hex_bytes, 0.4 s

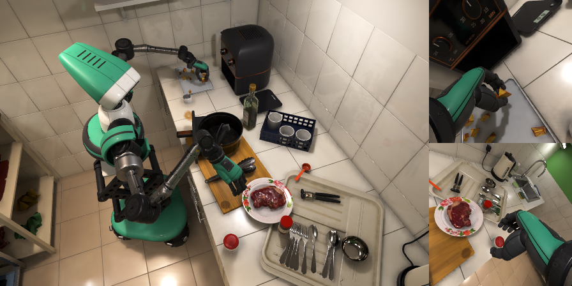R 35 860 514, -1 100 0, 81 0 -58, 54, tips 15 12 124, 21 81 126, 4 81 126, -12 82 122, -27 84 109. L -111 1053 1390, -1 100 0, -97 -1 -23, 13, tips 15 -30 125, 24 -62 126, 6 -55 126, -10 -40 66, -22 -39 60. Base. Camera 1123, -3 77 63, 100 4 0

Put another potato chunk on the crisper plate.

8008008008008008006F780080080080080080080080080080080080080080080080480574E800800800FFF80C7E07F87FD81D7F78008177F58017FC7C28097FA7D4800800800
